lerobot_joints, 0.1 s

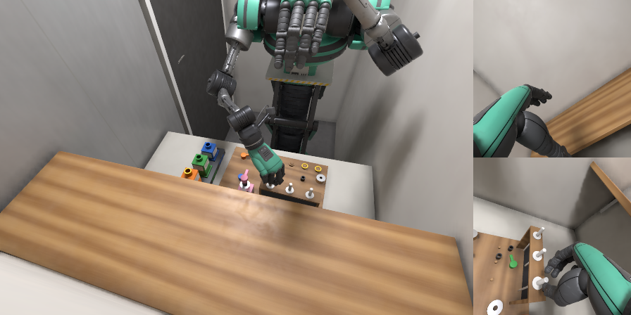R joints 51 14 -37 79 54 -78 -23, 561 -14 214, 0 0 -100, 51 86 0, 16, tips 15 32 124, 24 62 125, 6 62 126, -10 40 66, -22 39 60. L joints 96 8 -48 83 25 -96 46, 582 2 624, 50 0 -87, -87 0 -50, 96, tips 15 12 123, 21 -106 124, 4 -106 125, -13 -107 122, -28 -104 102. Torso joints 354. Base. Camera 980 46 855, -57 -23 -78, -28 96 -8
{"right_j1.pos": 51.2, "right_j2.pos": 14.2, "right_j3.pos": -37.4, "right_j4.pos": 78.9, "right_j5.pos": 54.2, "right_j6.pos": -77.9, "right_j7.pos": -23.3, "right_grip.pos": 16, "right_thumb_x.pos": 15.1, "right_thumb_y.pos": 31.7, "right_thumb_z.pos": 124.1, "right_index_x.pos": 23.7, "right_index_y.pos": 62.3, "right_index_z.pos": 125.3, "right_middle_x.pos": 6.3, "right_middle_y.pos": 62.3, "right_middle_z.pos": 125.6, "right_ring_x.pos": -9.9, "right_ring_y.pos": 40.2, "right_ring_z.pos": 66.4, "right_little_x.pos": -21.6, "right_little_y.pos": 39.0, "right_little_z.pos": 60.0, "left_j1.pos": 96.1, "left_j2.pos": 8.4, "left_j3.pos": -47.8, "left_j4.pos": 83.3, "left_j5.pos": 25.5, "left_j6.pos": -96.5, "left_j7.pos": 45.7, "left_grip.pos": 100, "left_thumb_x.pos": 15.1, "left_thumb_y.pos": 12.0, "left_thumb_z.pos": 123.1, "left_index_x.pos": 21.1, "left_index_y.pos": -105.6, "left_index_z.pos": 124.2, "left_middle_x.pos": 4.0, "left_middle_y.pos": -106.2, "left_middle_z.pos": 125.3, "left_ring_x.pos": -12.5, "left_ring_y.pos": -106.9, "left_ring_z.pos": 121.5, "left_little_x.pos": -28.1, "left_little_y.pos": -104.4, "left_little_z.pos": 102.2, "t1.pos": 353.8, "forward.pos": 0.0, "left.pos": 0.0, "turn_left.pos": 0.0}

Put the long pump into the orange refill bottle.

{"right_j1.pos": 49.8, "right_j2.pos": 14.2, "right_j3.pos": -37.8, "right_j4.pos": 78.0, "right_j5.pos": 53.7, "right_j6.pos": -76.0, "right_j7.pos": -24.3, "right_grip.pos": 16, "right_thumb_x.pos": 15.2, "right_thumb_y.pos": 31.4, "right_thumb_z.pos": 124.2, "right_index_x.pos": 23.7, "right_index_y.pos": 62.1, "right_index_z.pos": 126.0, "right_middle_x.pos": 6.3, "right_middle_y.pos": 62.5, "right_middle_z.pos": 124.7, "right_ring_x.pos": -10.0, "right_ring_y.pos": 40.2, "right_ring_z.pos": 67.0, "right_little_x.pos": -21.4, "right_little_y.pos": 39.0, "right_little_z.pos": 60.1, "left_j1.pos": 96.1, "left_j2.pos": 8.4, "left_j3.pos": -47.8, "left_j4.pos": 83.3, "left_j5.pos": 25.5, "left_j6.pos": -96.5, "left_j7.pos": 45.7, "left_grip.pos": 100, "left_thumb_x.pos": 15.0, "left_thumb_y.pos": 12.0, "left_thumb_z.pos": 123.1, "left_index_x.pos": 21.1, "left_index_y.pos": -105.6, "left_index_z.pos": 124.2, "left_middle_x.pos": 4.0, "left_middle_y.pos": -106.2, "left_middle_z.pos": 125.3, "left_ring_x.pos": -12.6, "left_ring_y.pos": -106.9, "left_ring_z.pos": 121.5, "left_little_x.pos": -28.2, "left_little_y.pos": -104.4, "left_little_z.pos": 102.2, "t1.pos": 353.8, "forward.pos": 0.0, "left.pos": 0.0, "turn_left.pos": 0.0}
